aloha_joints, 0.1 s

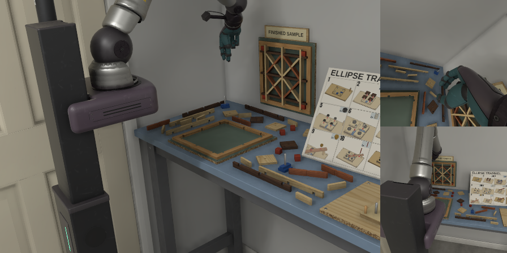R joints -9 39 2 87 -133 -42 89, 588 198 1157, 0 0 -100, 39 92 0, 20, tips 15 29 125, 23 65 125, 6 65 125, -10 40 67, -21 39 60. Torso joints 888. Base. Camera -380 -1158 1508, 47 81 -35, 85 -52 -8
[-0.149, 0.687, 0.030, 1.525, -2.315, -0.731, 1.556, 0.21, 0.015, 0.029, 0.125, 0.023, 0.065, 0.125, 0.006, 0.065, 0.125, -0.010, 0.040, 0.067, -0.021, 0.039, 0.060, 0.888, 0.000, 0.000, 0.000]

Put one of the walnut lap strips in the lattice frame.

[-0.147, 0.686, 0.030, 1.525, -2.314, -0.732, 1.554, 0.21, 0.015, 0.029, 0.125, 0.023, 0.065, 0.125, 0.006, 0.065, 0.125, -0.010, 0.040, 0.067, -0.021, 0.039, 0.060, 0.888, 0.003, 0.049, 0.036]
